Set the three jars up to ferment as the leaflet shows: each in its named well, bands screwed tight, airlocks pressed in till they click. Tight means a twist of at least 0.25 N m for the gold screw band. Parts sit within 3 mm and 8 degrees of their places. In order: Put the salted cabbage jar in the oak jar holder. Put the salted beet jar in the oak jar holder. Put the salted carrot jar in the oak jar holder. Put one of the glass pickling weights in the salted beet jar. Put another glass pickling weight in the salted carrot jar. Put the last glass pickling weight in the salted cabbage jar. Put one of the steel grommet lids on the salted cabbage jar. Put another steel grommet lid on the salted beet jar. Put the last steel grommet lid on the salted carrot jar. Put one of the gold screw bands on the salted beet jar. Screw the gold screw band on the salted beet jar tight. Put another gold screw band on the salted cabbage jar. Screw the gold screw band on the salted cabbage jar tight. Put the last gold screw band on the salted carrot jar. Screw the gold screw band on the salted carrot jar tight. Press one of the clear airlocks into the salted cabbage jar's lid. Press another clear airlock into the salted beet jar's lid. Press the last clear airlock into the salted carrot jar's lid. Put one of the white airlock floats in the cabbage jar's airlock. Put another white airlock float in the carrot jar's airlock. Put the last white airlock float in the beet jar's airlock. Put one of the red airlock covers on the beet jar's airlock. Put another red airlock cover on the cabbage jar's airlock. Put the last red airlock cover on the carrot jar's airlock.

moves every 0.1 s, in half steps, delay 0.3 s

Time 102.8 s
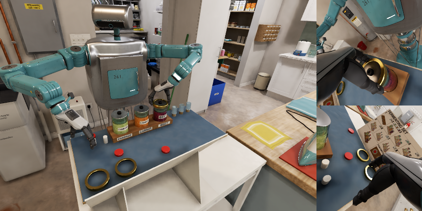C529 R429613378500600500591500458096t515488623i521601626m504606625e344565423 L508607455500600499600500498083t516502625i522405626m504404626e559548515

L500500498500578498500
L500500498500578498500e455488443
L498500498500578498500
L498500496500576498500e457490453
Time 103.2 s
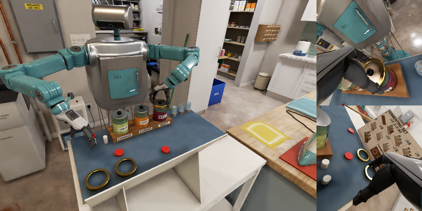C529 R429613378500600500591500458096t515488623i521601626m504606625e344565423 L508607455499600499583500444083t515502625i522405626m505404626e552550502

L498500496502566498500
L498500498502552498500e470486472
L498500498500530498500
hold
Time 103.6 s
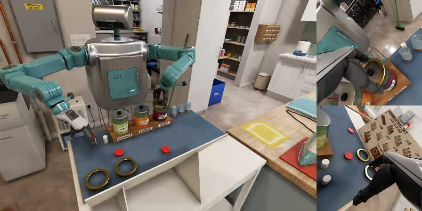C529 R429613378500600500591500458096t515488623i521601626m504606625e344565423 L508608454499600499535500406083t515502625i522405626m505404626e542548491

hold
L496498500t499493501i499506501m500504500
L496496500t500498500i500502500m500501500
Lt500501500i500499500m500499500
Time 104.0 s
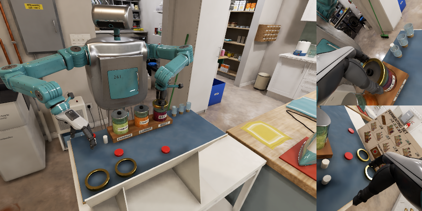C529 R429613378500600500591500458096t515488623i521601626m504606625e344565423 L508608454499600500517500401083t514502625i522405626m505404626e540547490

L498498500t500501500i500499500m500499500
L498498500500492500500t500502500i500498500m500498500
L498500500500478500500t500502500i500498500m500497500
L498500500500446500500t500505499i499496500m500493500e521500519
L500500502500416500500t500506499i499494499m500493500
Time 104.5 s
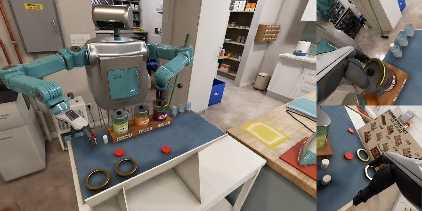C529 R429613378500600500591500458096t515488623i521601626m504606625e344565423 L508607454500600500518500402086t515504625i522403626m505402626e540547490

L500500502500400500500i499495499e549500553
L500500502502396500500t500504499i500497499
L498498500502396500500e550492571
L498500500500398502500m499499500
